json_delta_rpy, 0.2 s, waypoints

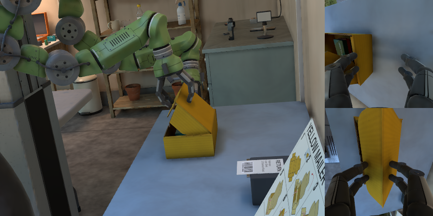R 443 -3 159, 20 1 -98, 98 5 20, 47, tips 18 -32 146, 18 32 146, -18 32 147, -18 -33 146. L 448 187 58, 4 -47 -88, -4 88 -47, 100, tips 18 58 147, 18 -58 146, -18 -58 147, -18 58 147. Base. Camera 745 -1393 594, -24 92 -30, 97 21 -13

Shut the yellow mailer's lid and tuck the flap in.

{"right": {"position": {"x": -1.0, "y": -0.6, "z": -27.9}, "rotation": {"roll": 0.2, "pitch": -4.4, "yaw": 0.0}, "grip": 0.36, "thumb": {"thumb_x": 0.0, "thumb_y": 2.0, "thumb_z": 0.0}, "index": {"index_x": 0.0, "index_y": -3.7, "index_z": -0.5}, "middle": {"middle_x": 0.0, "middle_y": -4.1, "middle_z": -0.5}, "ring": {"ring_x": 0.0, "ring_y": 3.0, "ring_z": -0.5}}, "left": {"position": {"x": -3.1, "y": 0.0, "z": -10.6}, "rotation": {"roll": 2.6, "pitch": 0.9, "yaw": 0.1}, "grip": 0.67, "index": {"index_x": 0.0, "index_y": 24.9, "index_z": 1.9}, "middle": {"middle_x": 0.0, "middle_y": 10.8, "middle_z": 1.9}, "ring": {"ring_x": 0.0, "ring_y": 0.5, "ring_z": -0.2}}, "base": {"forward": 0.2, "left": 0.0, "turn_left": 0.0}}
